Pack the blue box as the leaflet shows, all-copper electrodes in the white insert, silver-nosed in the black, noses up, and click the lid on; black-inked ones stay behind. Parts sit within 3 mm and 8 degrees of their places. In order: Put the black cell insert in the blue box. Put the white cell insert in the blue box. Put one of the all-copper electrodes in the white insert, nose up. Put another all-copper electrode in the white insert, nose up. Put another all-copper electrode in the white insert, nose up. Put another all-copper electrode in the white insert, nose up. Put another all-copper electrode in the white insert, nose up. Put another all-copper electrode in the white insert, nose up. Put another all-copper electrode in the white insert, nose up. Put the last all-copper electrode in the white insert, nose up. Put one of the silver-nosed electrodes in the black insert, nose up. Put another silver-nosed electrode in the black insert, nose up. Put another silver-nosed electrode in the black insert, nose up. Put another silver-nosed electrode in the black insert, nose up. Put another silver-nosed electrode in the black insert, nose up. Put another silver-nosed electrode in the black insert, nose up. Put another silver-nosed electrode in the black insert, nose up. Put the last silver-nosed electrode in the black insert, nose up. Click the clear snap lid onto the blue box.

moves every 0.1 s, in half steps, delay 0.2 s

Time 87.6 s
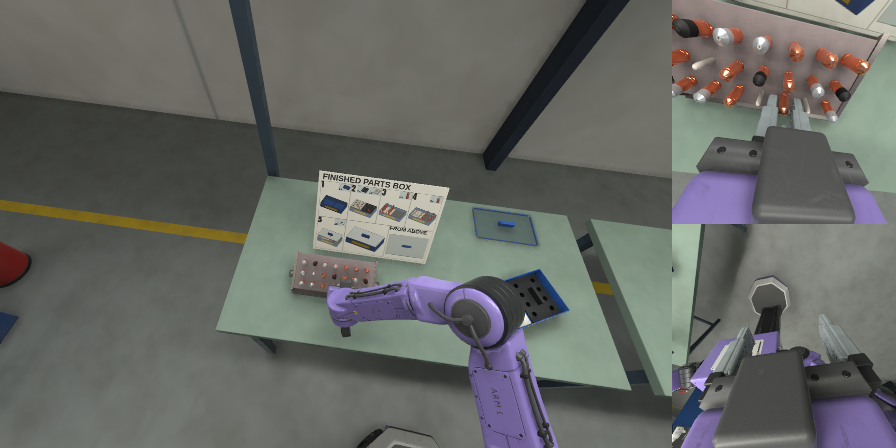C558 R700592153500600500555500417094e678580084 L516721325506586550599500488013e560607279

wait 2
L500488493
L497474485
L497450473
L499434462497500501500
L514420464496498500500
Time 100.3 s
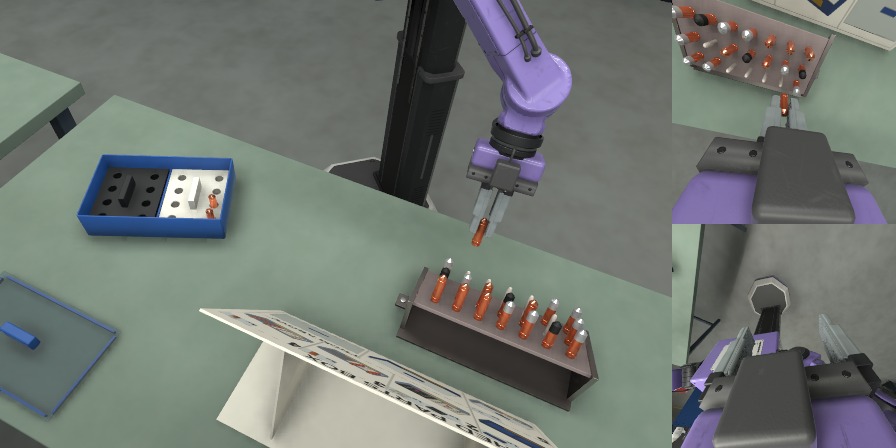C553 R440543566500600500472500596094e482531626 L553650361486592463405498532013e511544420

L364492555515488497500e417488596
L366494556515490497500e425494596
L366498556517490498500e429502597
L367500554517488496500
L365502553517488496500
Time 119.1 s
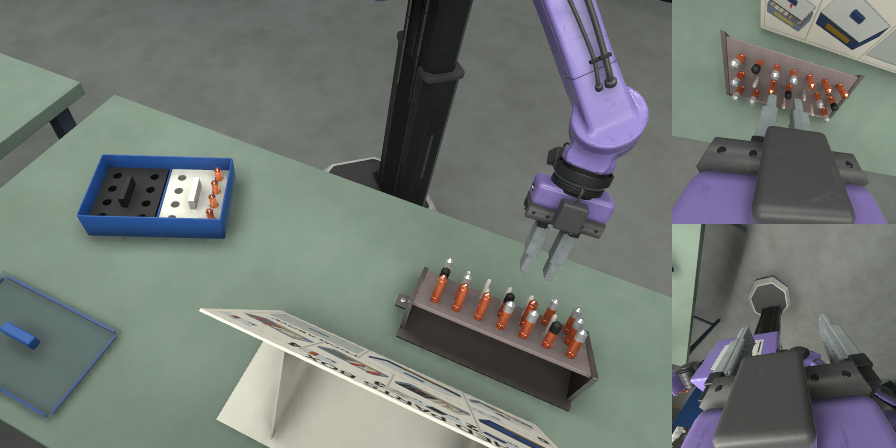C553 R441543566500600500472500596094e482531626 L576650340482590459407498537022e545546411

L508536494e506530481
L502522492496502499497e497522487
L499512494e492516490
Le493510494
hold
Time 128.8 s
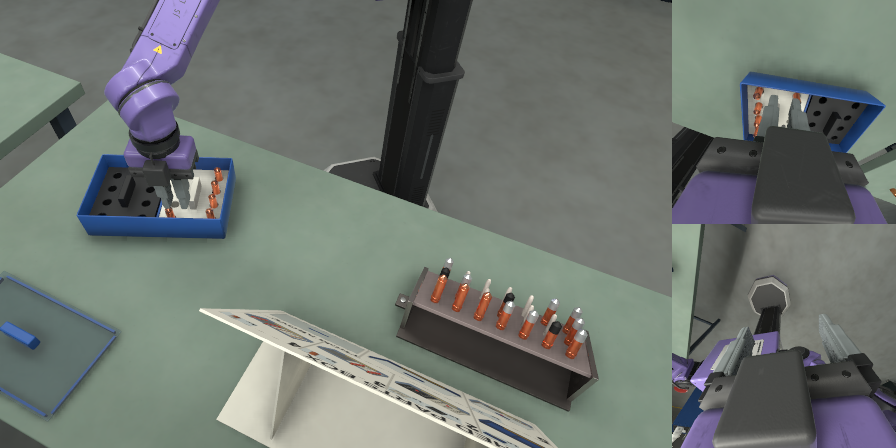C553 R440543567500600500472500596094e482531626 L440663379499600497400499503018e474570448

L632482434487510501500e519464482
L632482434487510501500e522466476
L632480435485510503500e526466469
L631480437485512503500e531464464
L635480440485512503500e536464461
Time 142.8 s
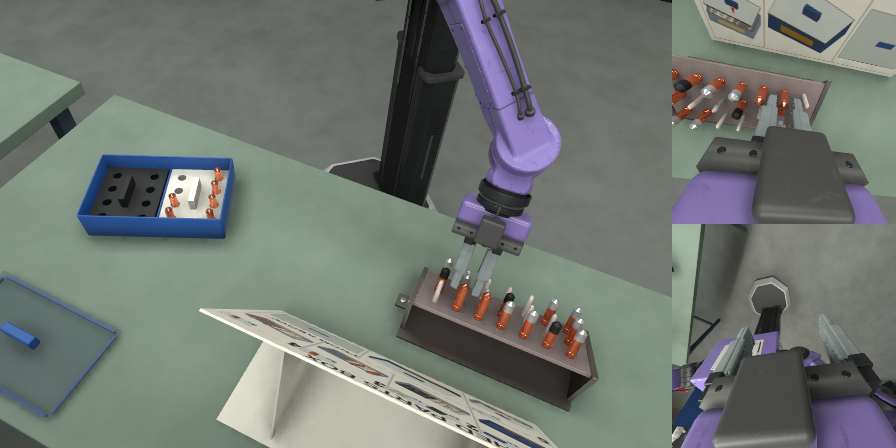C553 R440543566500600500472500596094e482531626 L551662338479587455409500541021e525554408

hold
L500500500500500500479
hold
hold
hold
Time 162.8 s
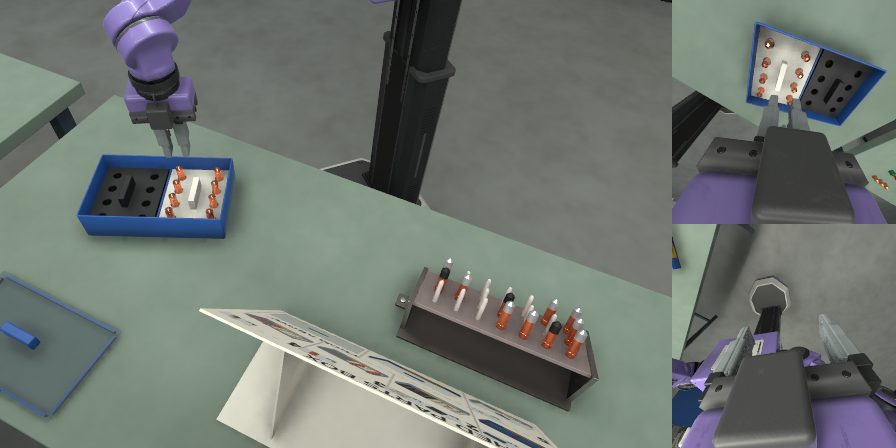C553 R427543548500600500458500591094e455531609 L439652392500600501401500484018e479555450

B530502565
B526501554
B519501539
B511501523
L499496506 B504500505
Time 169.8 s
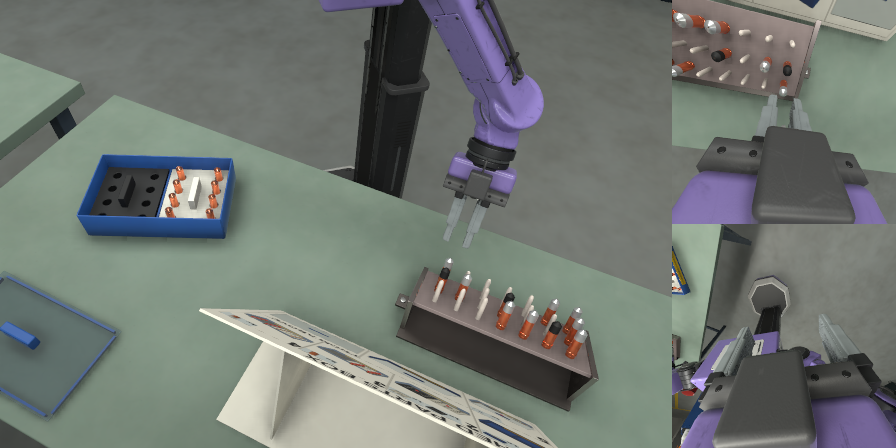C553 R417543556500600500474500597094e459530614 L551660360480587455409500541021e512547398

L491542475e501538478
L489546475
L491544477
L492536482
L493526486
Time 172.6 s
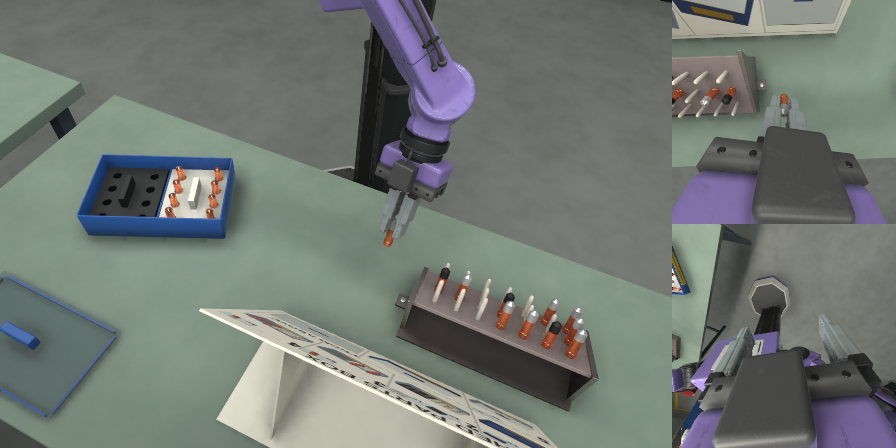C553 R416543555500600500474500597094e459530614 L519655361479592466423506564013e484541412

L355500514509532488500e429506570
L355502516509534486500e431510570
L356500521509534486500e437514570
L357500523509534486500e441518569
L358500529511532488500e444524567
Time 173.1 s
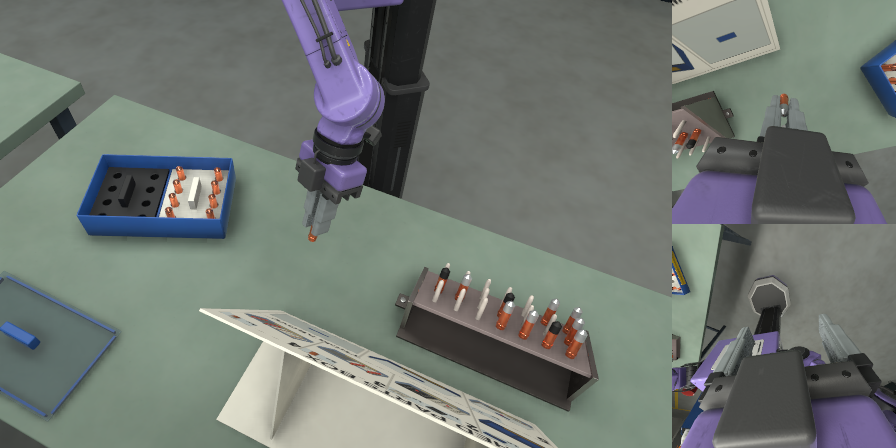C553 R416543556500600500474500597094e459530614 L489655363481595477441508580013e468542426

L360500532509532488500e448528566
L361500536509532488500e453530563
L362500538509534488500e458532558
L363500543509534488500e463532553
L365500545509534488500e467534546
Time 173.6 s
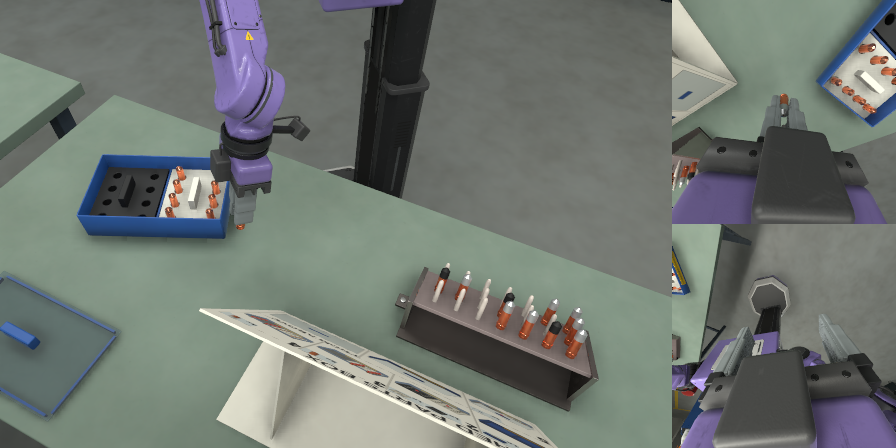C553 R416543556500600500474500597094e459530614 L460655368487598487462507592013e458548440

L366500550509532486500e472534541
L367500552509532486500e474536533
L374504551509530488500e476540525
L384512550509528490500
L409524541506522493500
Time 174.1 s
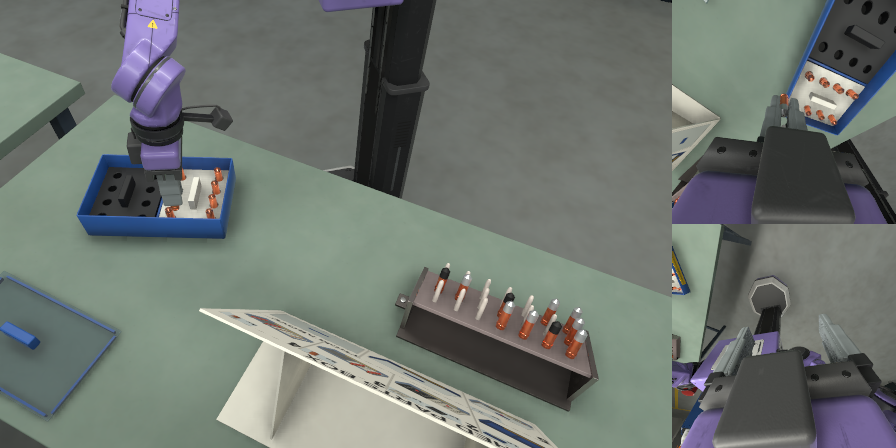C553 R416543556500600500474500597094e459530614 L432655378495600496485503599013e451555449

L432532530505516495500
L461534518503510497500
L480528508
L493520503
L498512502
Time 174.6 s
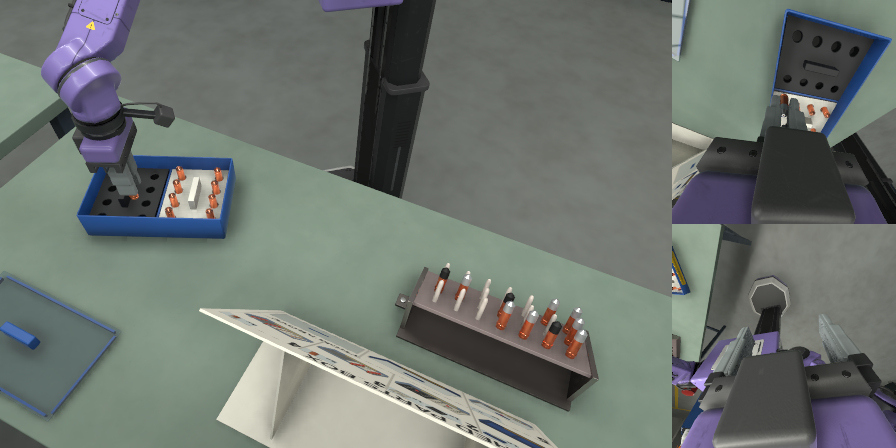C553 R416543556500600500474500597094e459530614 L416661385500600500498500600013e448562449

hold
L500502500
hold
hold
L500510502500502500500
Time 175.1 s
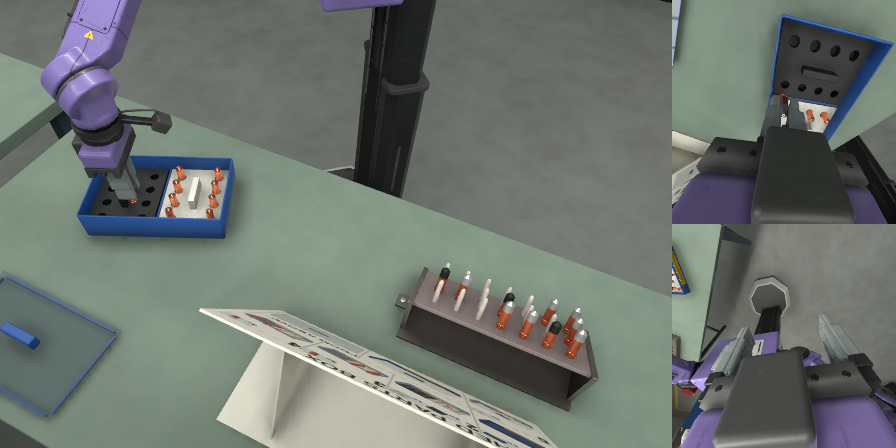C553 R416543556500600500474500597094e459530614 L415663385500600500499500600013e448563448

L499524504500504500500
L499540504
L499552504e491532494
L500554502e491534494
L500552500e491536494
L500542500
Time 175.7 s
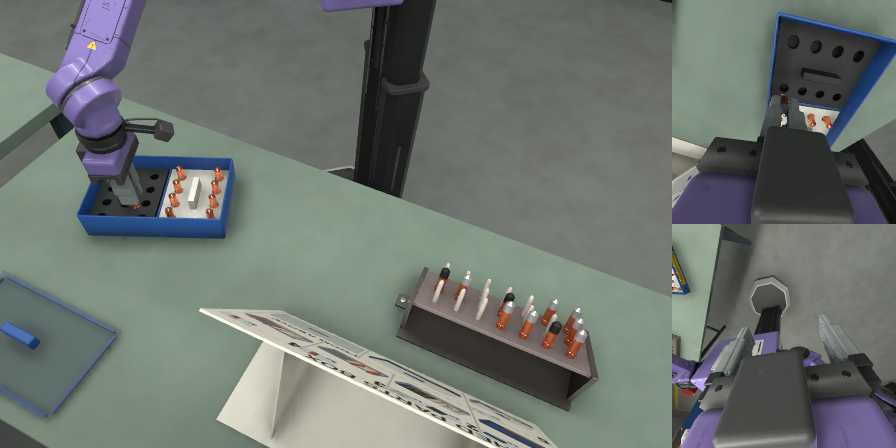C553 R416543556500600500474500597094e459531614 L415669386500600500501500600013e447568447

L500536500
L502530500
L500526500
hold
L500508500
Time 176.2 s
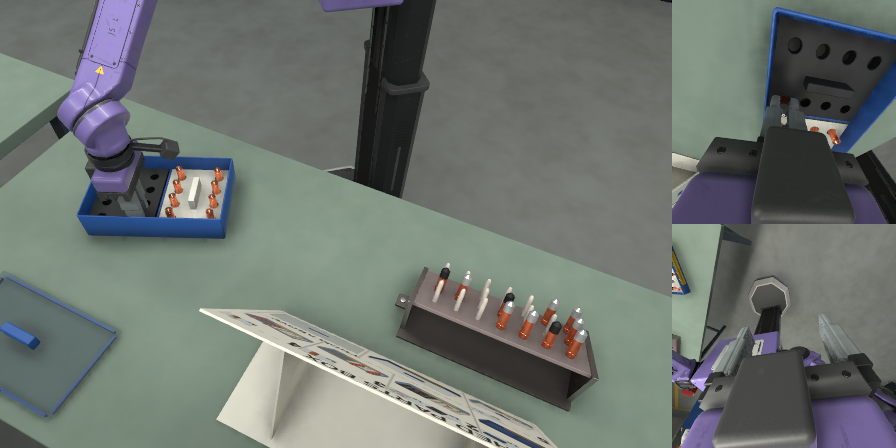C553 R416543556500600500474500597094e459530614 L415678386500600500501500600013e446573445

hold
hold
hold
L500500500500500500515
L500500500500500500505
hold
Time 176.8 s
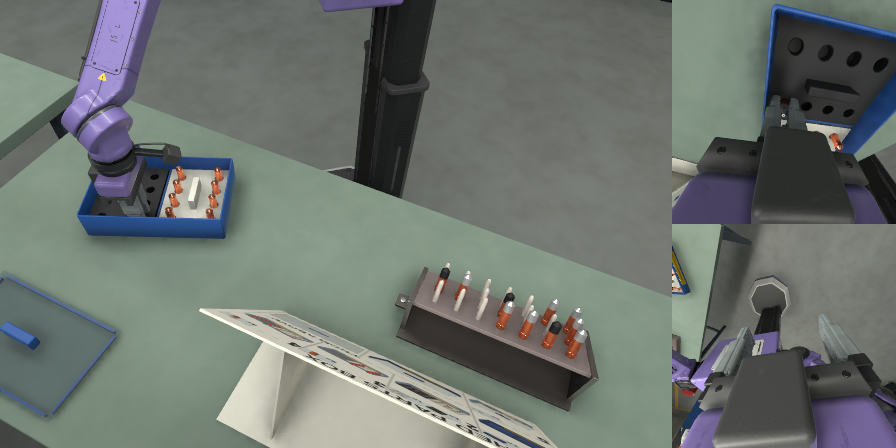C553 R416543556500600500474500597094e459530614 L415679386500600500501500600014e445574445

hold
hold
hold
L500492500
L500476500
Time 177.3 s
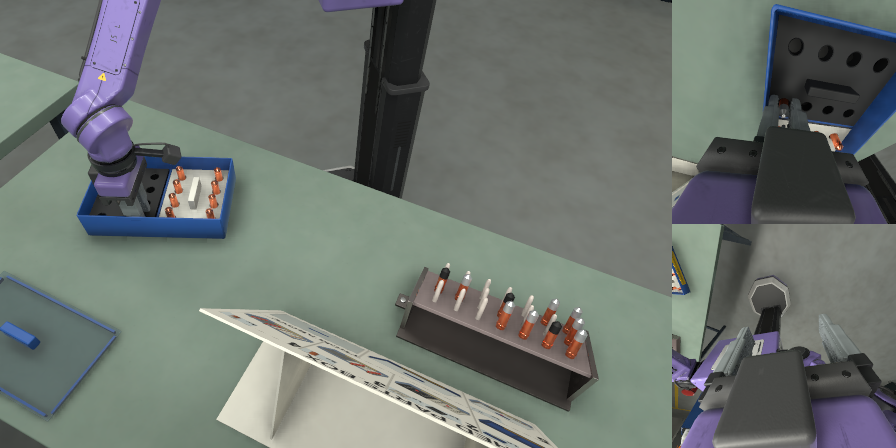C553 R416543555500600500474500597094e459530614 L415679385500600500501500600018e445574445

L506452501
L515428499500498502500
L543420500497492503500e516432528
L580430498497486505500e520430531
L613452497494480507500
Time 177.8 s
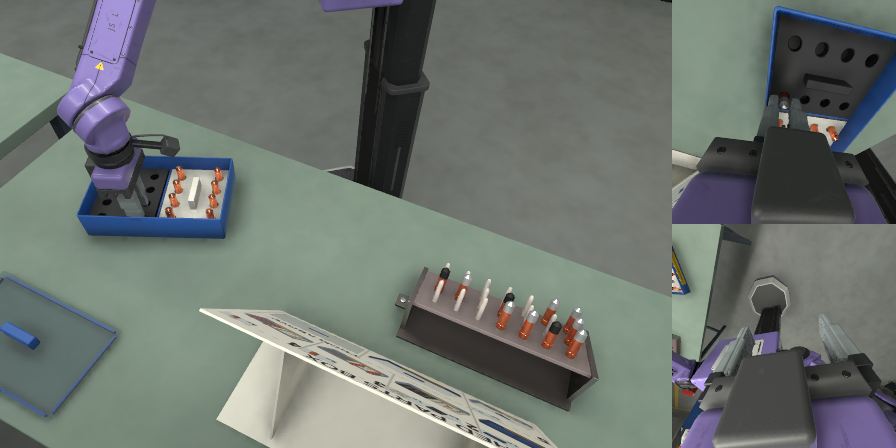C553 R416543556500600500474500597094e459530614 L417670385499600500500500600018e447566447

L632474495494476509500
L641488493494474509500e528442496
L644494490494474509500e529448482
L644494488494474509500e531454472
L642494487493474511500e534456460
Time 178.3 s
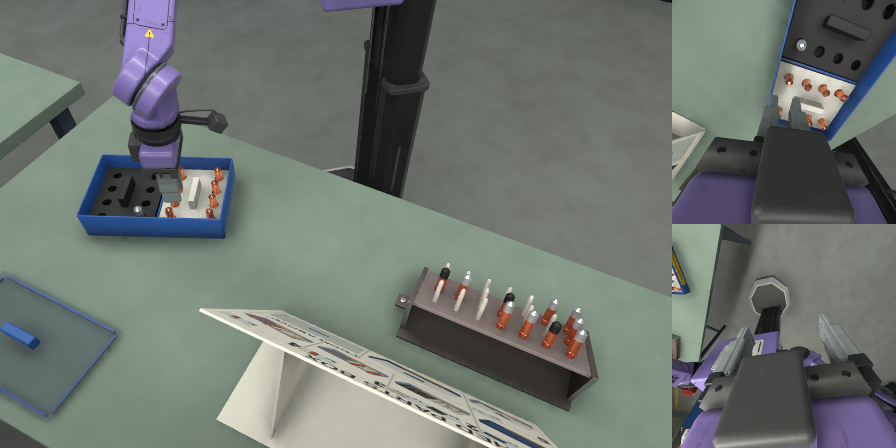C553 R417543556500600500474500597094e459530614 L440663385493600495485504599018e452553450

L643494485493474511500e538460449
L641494483494474509500e540464439
L642494481494474509500e544470432
L640494478494474509500e545478426
L641496477494474509500e548486423
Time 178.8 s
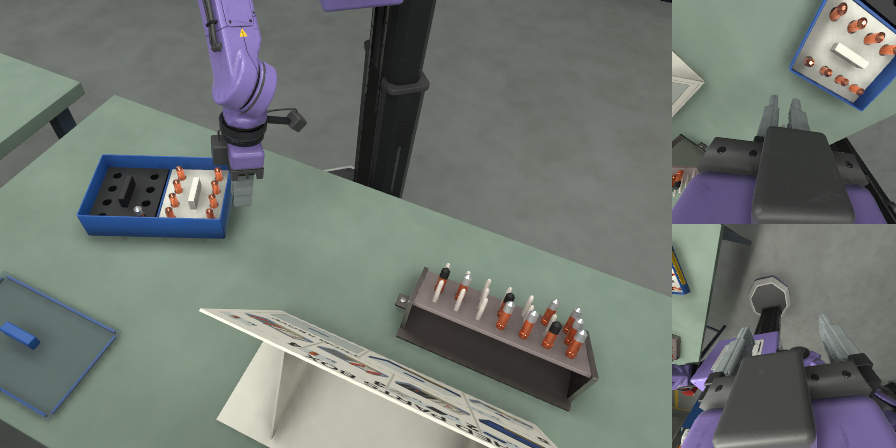C553 R416543556500600500474500597094e459530614 L469662381487598489467506594018e461544439

L641494475494474509500e552492417
L642494473491474510500e556498414
L642492471491474510500
L641494466491474510504
L641494464494474509500
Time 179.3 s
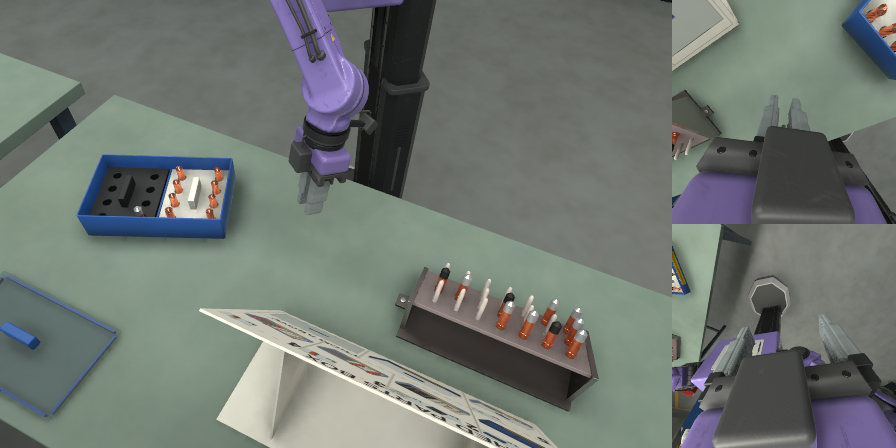C553 R416543556500600500474500597094e459530614 L501661376482596481448507585018e472542422

L640494462494474509497
L640494460494474509500e583524422
L638494460492474508500e586528429
L639494458492474508500e588532436
L639492456492474508500e593532443
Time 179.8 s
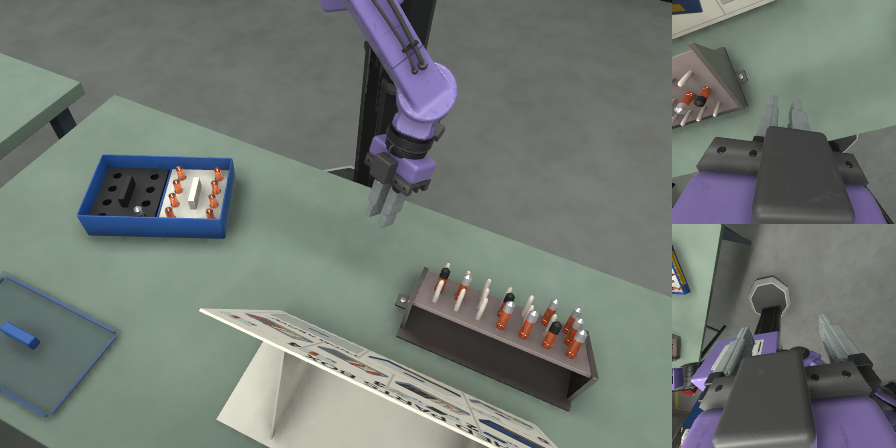C553 R416543556500600500474500597094e459530614 L527659369479594474434506575019e489546405

L638492453491474510500e596536448
L638492451493474511504
L637494449493474511500
L635494447494474509497
L634494444492474508500
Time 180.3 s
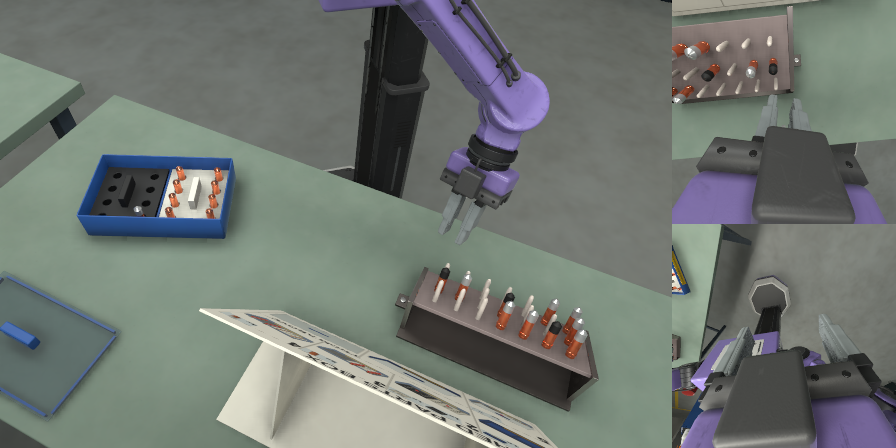C553 R417543556500600500474500597094e459530614 L555658359478591465421504562023e509553394

L628496443492476508500
L620502443492476508500e571580475
L599510444494480507500
L575520449495484505500
L545524457495488503500e533556491
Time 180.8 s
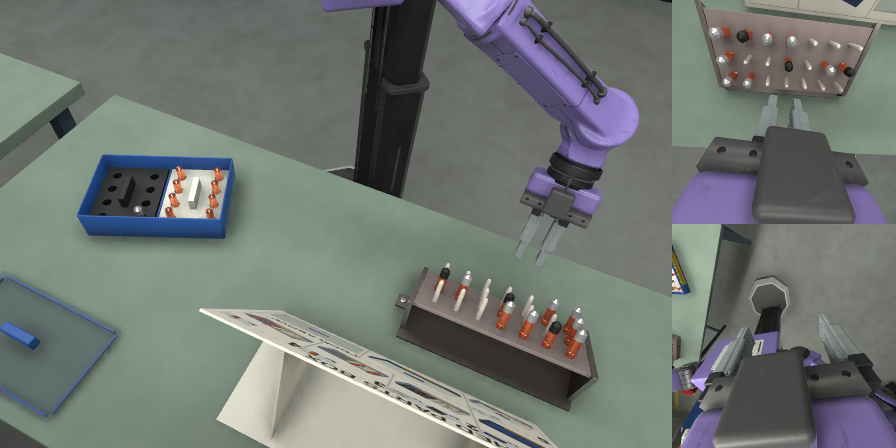C553 R417543556500600500474500597094e459531614 L582658348478588458412501547020e525567389

L523524470e518542494
L508518481e505528495
L502512490
hold
hold
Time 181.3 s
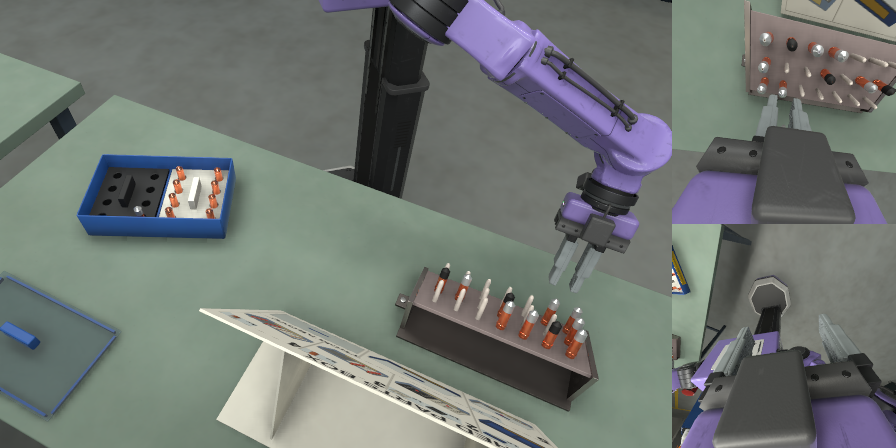C553 R417543556500600500474500597094e459530614 L590662341479587455409500542020e530576387

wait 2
L498500500
hold
L498502498
L497510493
L494520488
L492534482
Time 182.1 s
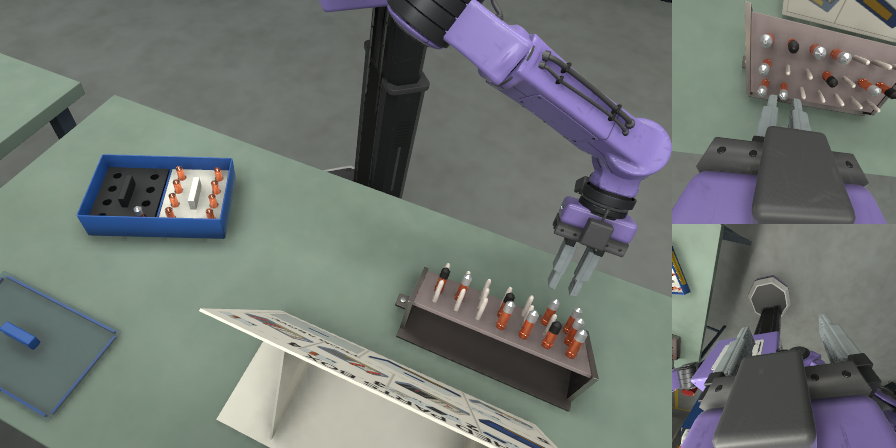C553 R416543556500600500474500597094e459530614 L589663341480586454409500541020e530576387

L491540477
L490538479
L493530484
L496518491
L497508495
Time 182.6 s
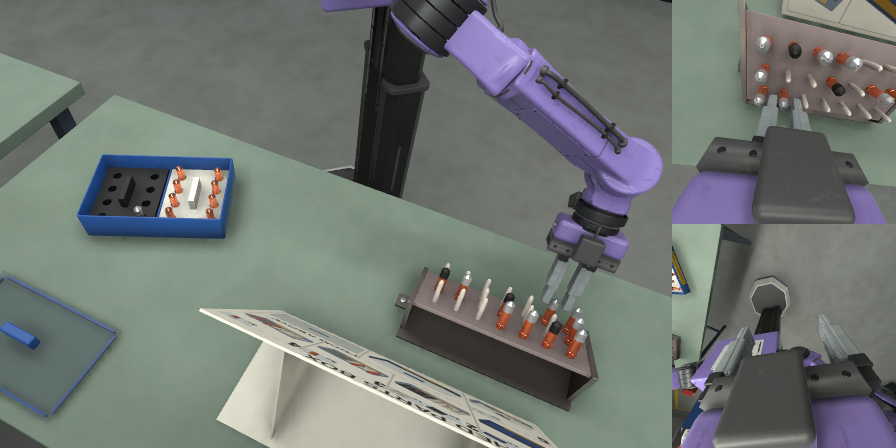C553 R417543556500600500474500597094e459530614 L588670337479587454409500541020e532579387

hold
L500500500500500500480
hold
hold
hold
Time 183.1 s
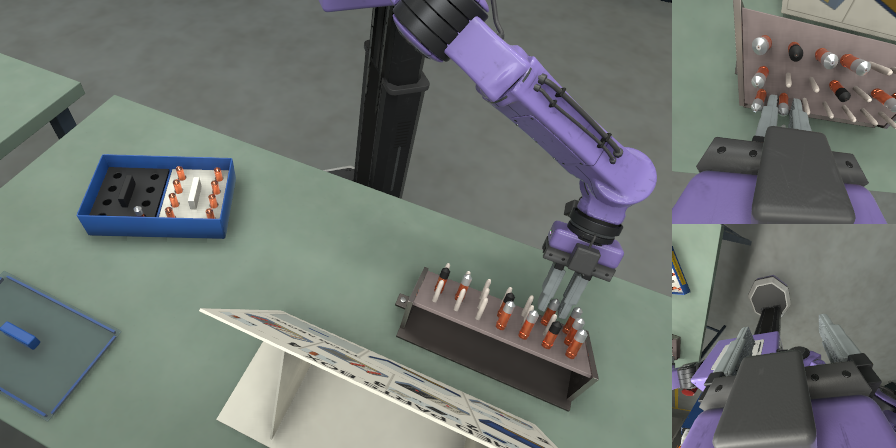C553 R416543556500600500474500597094e459530614 L587671336479587454409500541013e532580387

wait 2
L503488507
L507472516
L512448527
L512432538
L494422546502504498500
L468422550503508497500
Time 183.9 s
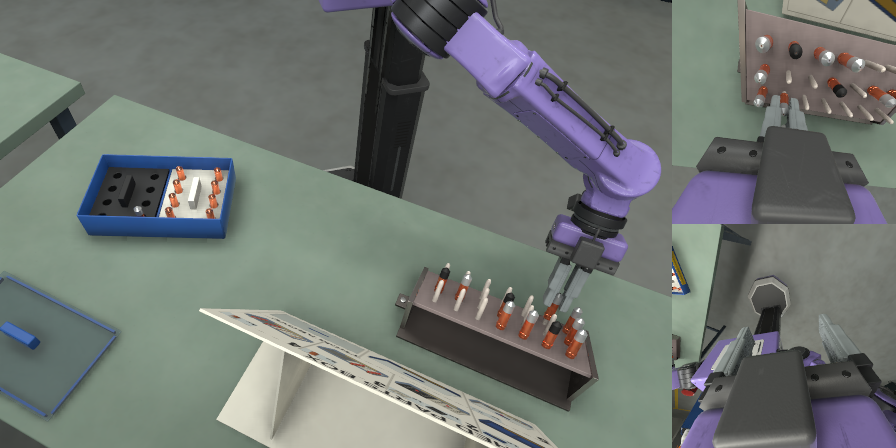C553 R417543555500600500474500597094e459530614 L589665340480587454409500541013e530577387

L431434550505514495500
L397452546506520493500
L373470543508524492500
L362480540508526492500
L359484542508528492500
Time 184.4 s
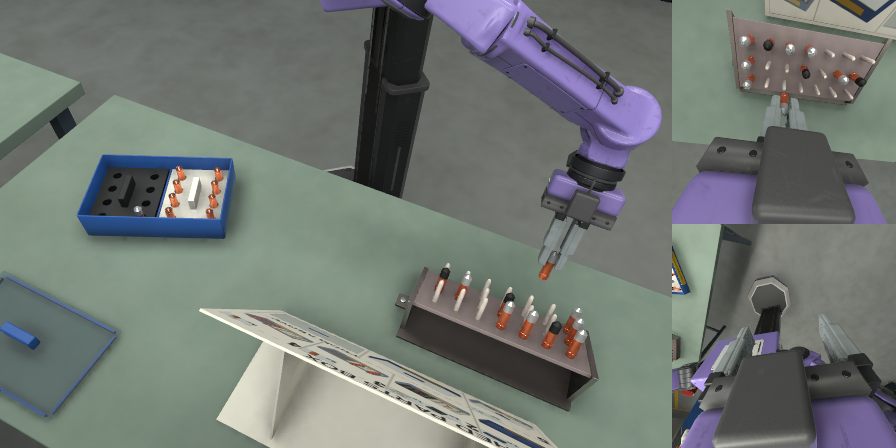C553 R417543556500600500474500597094e459530614 L575652349480588458413503549013e516562390

L357486541508528492500
L357488541508528492500
L357490541509526490500e386466560
L360492540509526490500e384474568
L359494542509526490500e386480577
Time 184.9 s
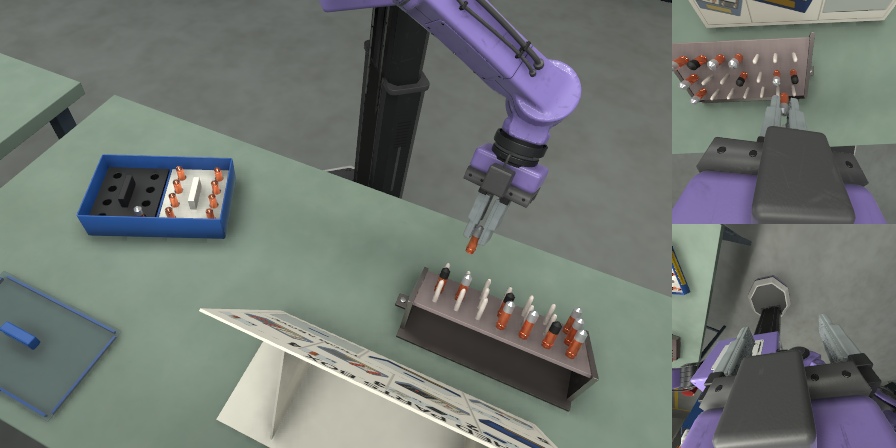C553 R417543556500600500474500597094e459530614 L550649356479591465423506563013e493552399

L360494540509526490500e395484585
L359496542508526492500e401486594
L360496540509528490500e407490602
L359498542509528490500e416494606
L360498540509526490500e426498610
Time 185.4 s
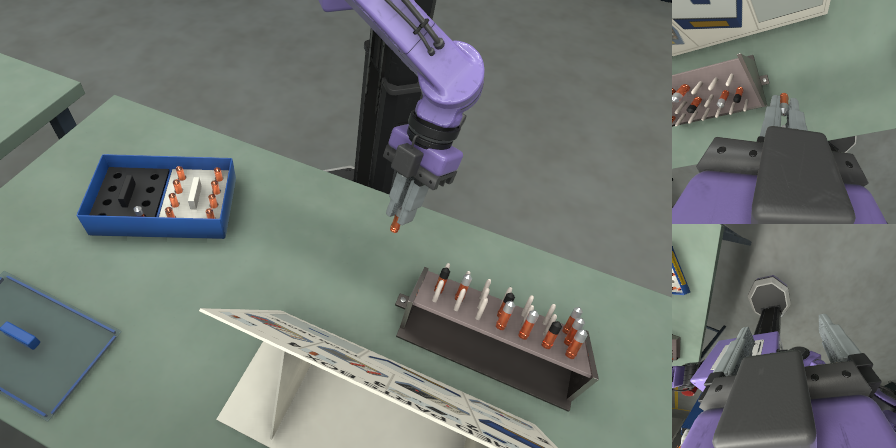C553 R416543556500600500474500597094e459530614 L518648365481595475437508577013e471548416

L360502540508526492500e436502611
L360502540508526492500e446506611
L362504540508526492500e455510607
L362504540509526490500e462512602
L362506540507526489500e471516594
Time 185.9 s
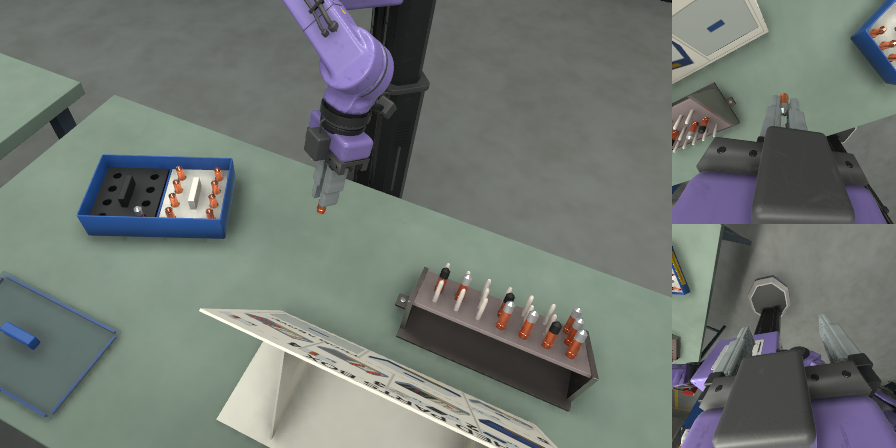C553 R416543556500600500474500597094e459531614 L490648373484597483453507588013e457549439

L362508540507526489500e484506578
L362510540508526492500e501488558
L362510538508526492500e515474534
L362510538508526492500e519470517
L364512537506526491500e516474502
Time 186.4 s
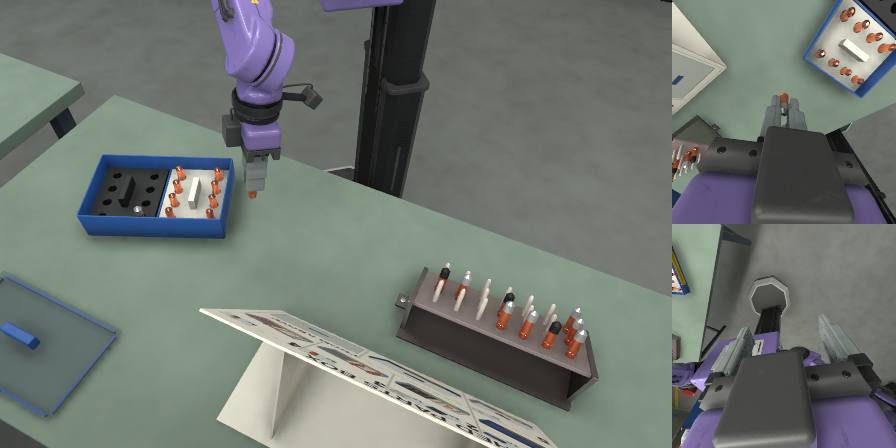C553 R416543556500600500474500597094e459531614 L461650381489599491470506595013e454549454

L364512537506524491500e512482491
L364516539506524491500e507492479
L364516537506524491500e497508479
L371522534506524491500
L386528532506522493500
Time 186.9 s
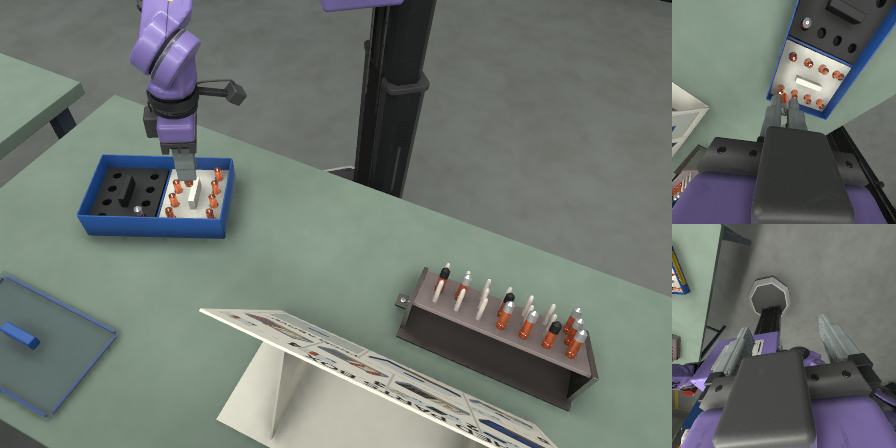C553 R416543556500600500474500597094e459531614 L433653389495600497488502599013e456546453

L410538525505516495500
L436542518503512497500
L463538510
L480530506500504500500
L493518503
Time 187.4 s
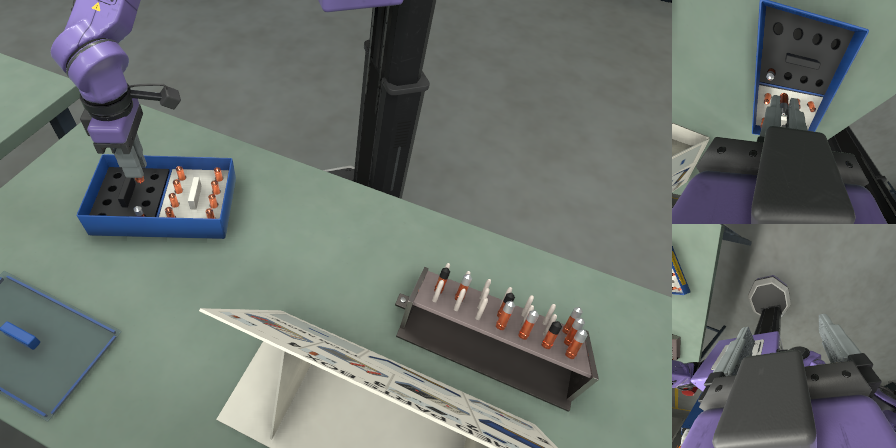C553 R416543556500600500474500597094e459531614 L416659393500600500499500600013e451555450

L498512502
hold
L500502500
hold
hold
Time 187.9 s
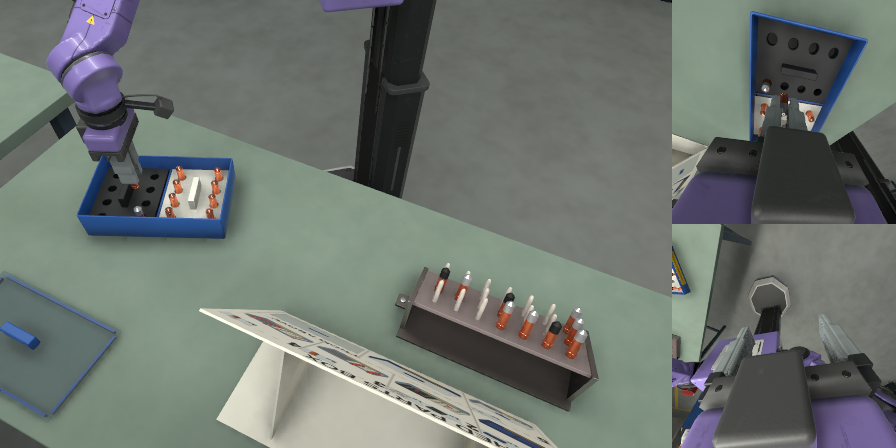C553 R416543556500600500474500597094e459531614 L414663394500600500500500600013e450557450

L504510501
L507522504500502498500
L507542504e488526497
L503552503
L502554500
L500550500
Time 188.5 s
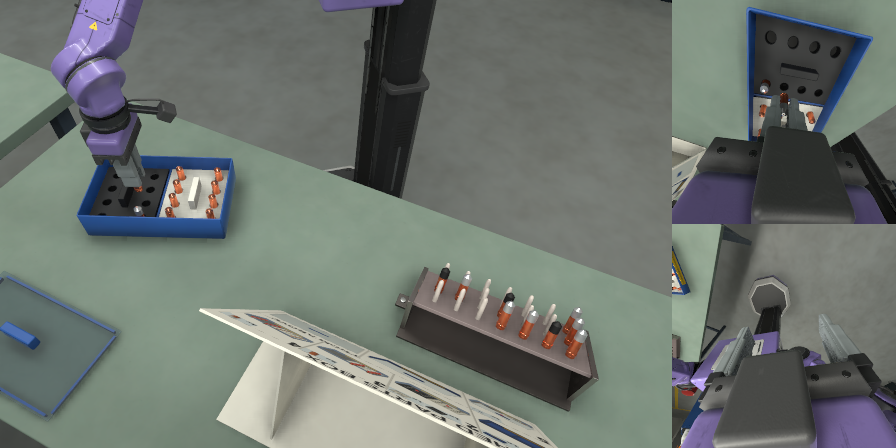C553 R417543556500600500474500597094e459530614 L415668394501600500501500600013e449560449

L500542500
L502536500
L502530500
L502526500
L500516500
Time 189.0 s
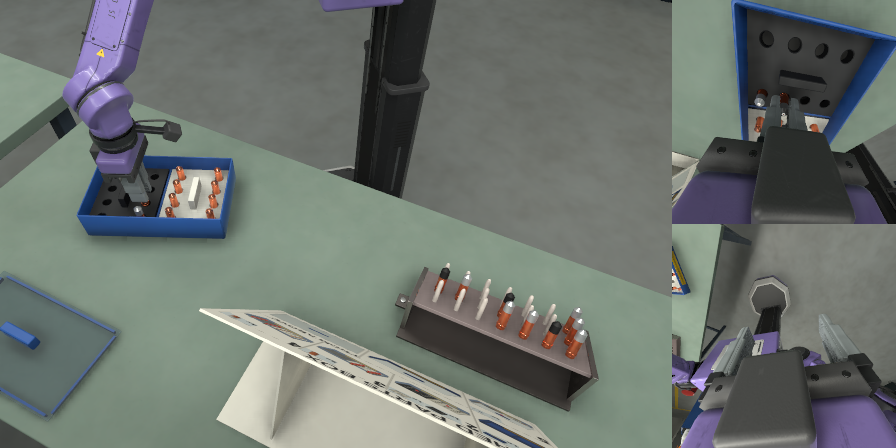C553 R416543556500600500474500597094e459530614 L415676394501600500501500600013e447566447

hold
L500502500
hold
hold
L500502500500500500514
L500502500500500500505
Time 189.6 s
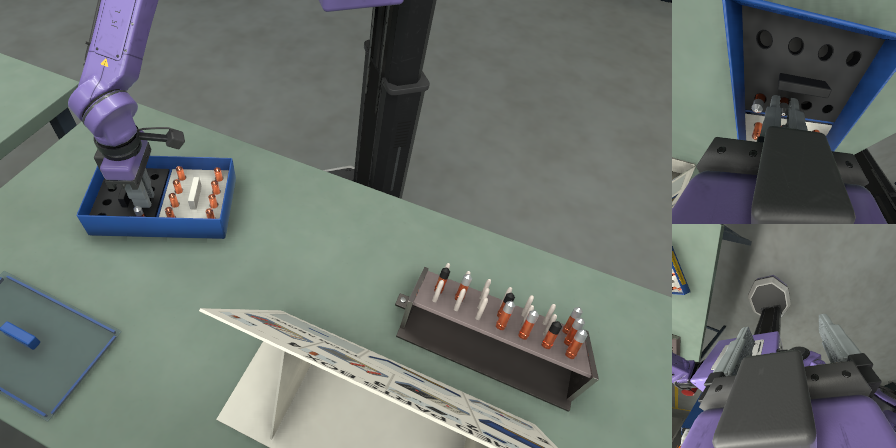C553 R417543556500600500474500597094e459530614 L415679394500600500501500600013e447567446

L500498500
L500484500
L502466500
L511440498500498500500e512460519
L526422496498496500500e519444525
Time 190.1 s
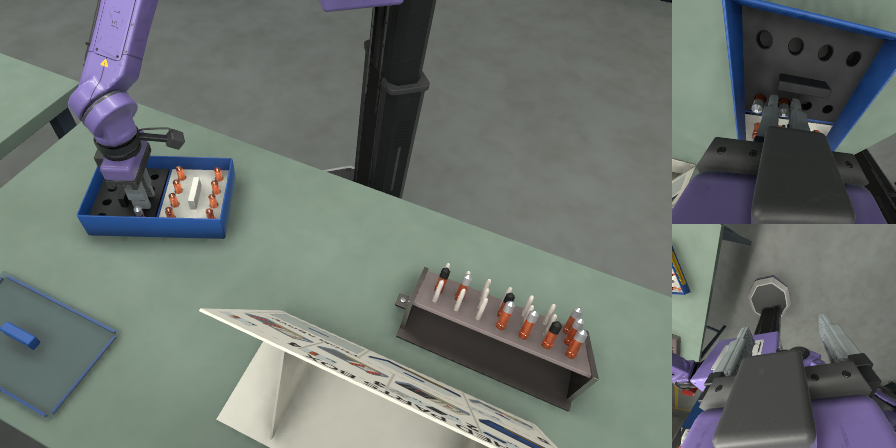C553 R416543556500600500474500597094e459530614 L415678394500600500501500600018e447565447

L559424491498492502500e526432522
L595440487497488503500e534426512
L623462483497486505500e537430498
L636480480496484507500e538438484
L640490478496482507500e541444472
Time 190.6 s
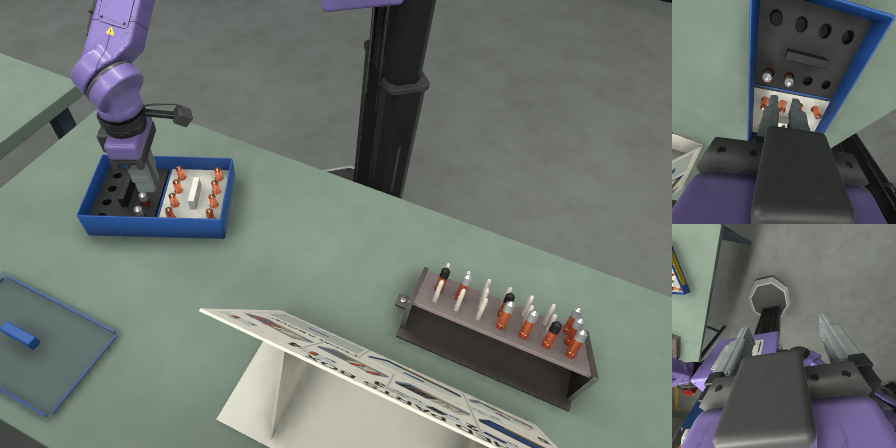C553 R416543556500600500474500597094e459530614 L428664392498600498495502600018e453552450

L643494477496482507500e544448461
L641494477494482507500
L641494477494482507500
L641494477495482505500e564456435
L641494477497482505500e569460430
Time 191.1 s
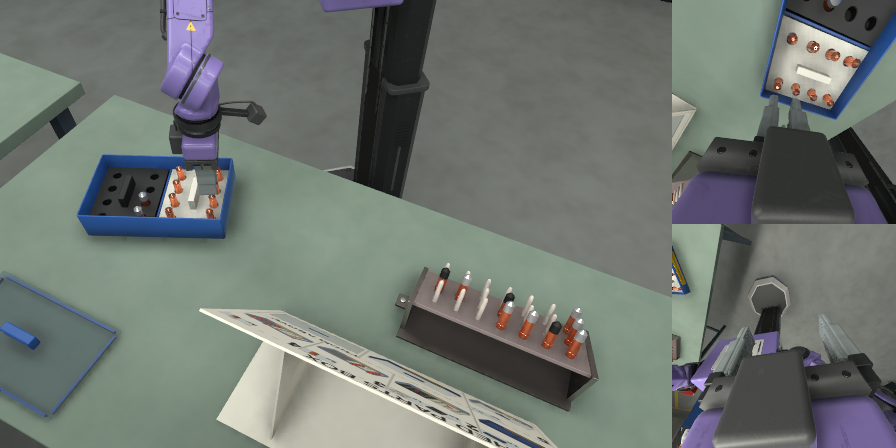C553 R416543556500600500474500597094e459530614 L454662388493600495484504599018e463541441

L641494475494482507500e578464429
L641494475494480507500
L642494473494480507500
L642494473494480507500e591482434
L640494470494480507500
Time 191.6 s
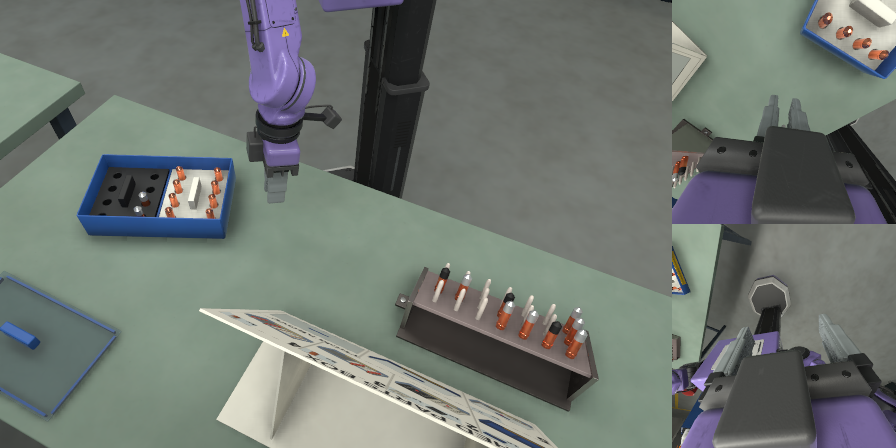C553 R416543556500600500474500597094e459531614 L486661382488599490469506595018e480533426

L640494470494478507500
L640494468494478507500e565508449
L639494466494478507500e550518450
L639494464492478508500e544526449
L640492462492476508500e539536445
